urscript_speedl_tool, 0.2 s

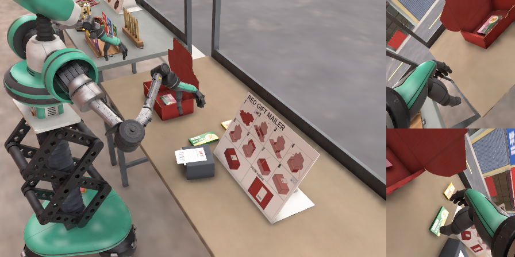R -15 979 1422, 19 94 -27, 84 -2 54, 78, tips 15 1 124, 21 93 126, 4 93 125, -13 93 122, -28 95 107. L -406 972 1872, 1 100 0, -98 1 -18, 73, tips 15 -3 124, 21 -91 126, 4 -91 125, -13 -91 121, -28 -92 108. Base. Camera 1111, 0 61 79, 100 0 0

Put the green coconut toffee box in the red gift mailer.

speedl(in_tool([-0.058, 0.001, 0.023, -0.16, 0.16, -0.94]), a=5) # right
rq_move(48) # right
set_thumb([0.000, 0.000, 0.000]) # right
set_index([0.000, 0.000, 0.000]) # right
set_middle([0.000, 0.000, 0.000]) # right
set_ring([0.000, 0.000, 0.000]) # right
set_little([0.000, 0.000, 0.000]) # right
speedl(in_tool([0.000, 0.000, 0.000, 0.00, 0.00, 0.00]), a=5) # left
rq_move(61) # left
set_thumb([0.000, 0.000, 0.000]) # left
set_index([0.000, 0.000, 0.000]) # left
set_middle([0.000, 0.000, 0.000]) # left
set_ring([0.000, 0.000, 0.000]) # left
set_little([0.000, 0.000, 0.000]) # left
set_base([0.000, 0.000, 0.00])
